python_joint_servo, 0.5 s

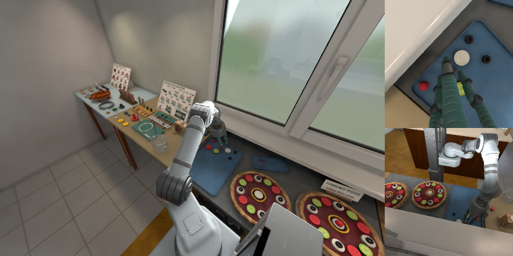R joints 18 54 53 75 -37 48 23, 288 -573 46, -19 -30 -94, -98 5 18, 43. Torso joints 736. Base. Camera -4 103 762, 51 -59 -63, -76 -65 0
arm.servo_j([0.320, 0.949, 0.925, 1.307, -0.639, 0.834, 0.399])
arm.gripper.move(0.043)
torso.move(0.736)
base.move(0.000, 0.000, 0.000)

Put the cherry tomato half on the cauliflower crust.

arm.servo_j([0.310, 0.970, 0.951, 1.314, -0.640, 0.790, 0.420])
